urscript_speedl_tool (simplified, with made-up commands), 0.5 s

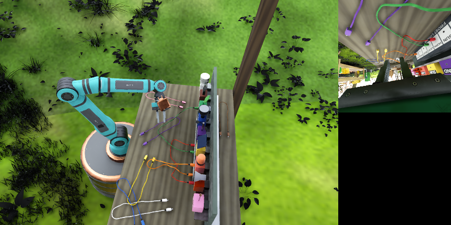R -32 1230 941, 8 66 -75, 100 -1 9, 28. Base. Camera 2198, 1 77 64, 100 -2 0

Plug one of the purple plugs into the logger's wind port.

speedl(in_tool([-0.020, -0.095, 0.090, 0.77, -0.02, 0.66]), a=5)
rq_move(190)
set_base([0.000, 0.000, 0.000])
